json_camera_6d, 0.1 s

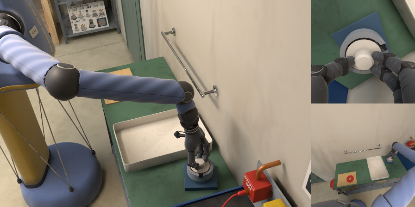R 187 246 1513, 24 79 57, 49 -60 63, 30, tips 0 -27 177, 15 26 178, -15 25 178. Base. Camera 1281, -7 -77 -64
{"arm": {"position": [0.187, 0.246, 1.513], "rotation": [-0.838, -0.125, 0.531, 0.489, -0.603, 0.630], "gripper": 0.030, "thumb": [0.000, -0.027, 0.177], "index": [0.015, 0.026, 0.178], "middle": [-0.015, 0.025, 0.178]}, "base": [0.000, 0.000, 0.000]}

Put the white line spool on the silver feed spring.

{"arm": {"position": [0.187, 0.246, 1.513], "rotation": [-0.879, -0.064, 0.472, 0.403, -0.629, 0.665], "gripper": 0.016, "thumb": [0.000, -0.018, 0.174], "index": [0.015, 0.018, 0.176], "middle": [-0.015, 0.018, 0.176]}, "base": [0.000, 0.000, 0.000]}
